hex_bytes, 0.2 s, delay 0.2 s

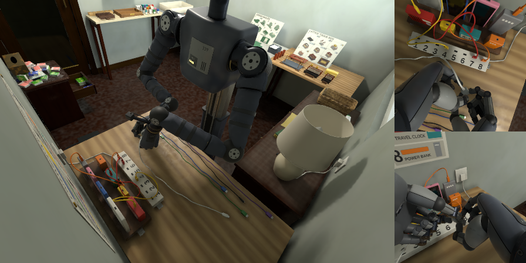R -184 703 591, -11 72 -69, -99 -13 3, 5, tips 17 32 106, 18 60 108, 6 45 63, -10 43 56, -22 42 51. L -175 682 579, -34 67 66, 8 -68 73, 12, tips 15 -28 125, 15 -66 125, 6 -43 74, -10 -40 66, -21 -40 59. Base. Camera 856, 9 72 69, 99 -12 0

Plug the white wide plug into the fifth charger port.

800800800800800800FFF8008008008008008008008008008008008008008008008018058117DE80F80AFE78017D8800808824801800800800800800800800800800800800800
